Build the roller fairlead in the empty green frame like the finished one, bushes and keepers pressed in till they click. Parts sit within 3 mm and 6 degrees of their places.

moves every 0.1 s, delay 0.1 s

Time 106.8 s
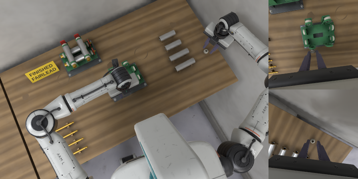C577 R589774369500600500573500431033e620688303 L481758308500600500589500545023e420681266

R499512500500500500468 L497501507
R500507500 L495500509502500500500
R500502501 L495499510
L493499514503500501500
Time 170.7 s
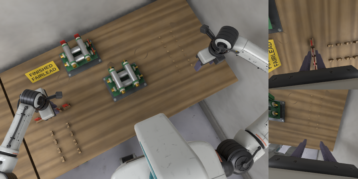C577 R570738335500600500589500545060e631679291 L398770291500600500545500411020e385693218

L500500500
hold
hold
L500498500
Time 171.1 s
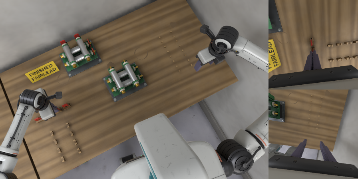C577 R570738335500600500589500545060e631679291 L398770291499600500546500411003e385693218

L500492500
L500484500
L500473500
L502465502
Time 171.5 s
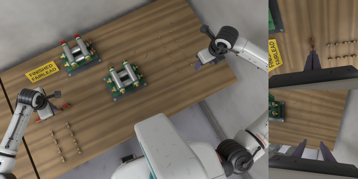C577 R570738335500600500589500545060e631679291 L398763291499600500546500411003e385691218

L512470509
L524480517e506490522
L534486524e509490530
L540487529e512490534
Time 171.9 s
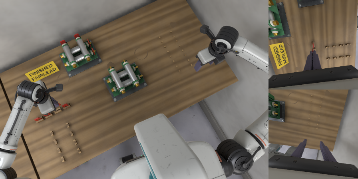C577 R570738335500600500589500545060e631679291 L407753298499600500546500411003e387687226

L542488530
L543489531
L543489531
L543488531
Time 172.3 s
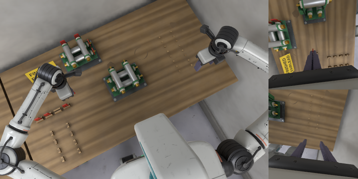C577 R570738335500600500589500545060e631679291 L424749310499600499546500411003e393685239

L542488530
L543488531e530491533
L543488531e535490534
L543488531e537491530
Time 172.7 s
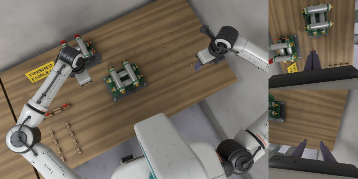C577 R570738335500600500589500545060e631678291 L445743325499600499546499411003e410681259

L542489530
L540490529
L533498524
L524507518
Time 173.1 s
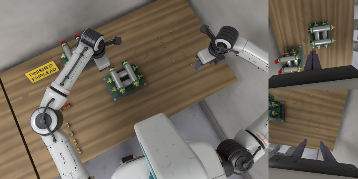C577 R570738335500600500589500545060e631679291 L462739337499600499546499411003e428679271

L513514510
L504515503
L499510500
L499503500
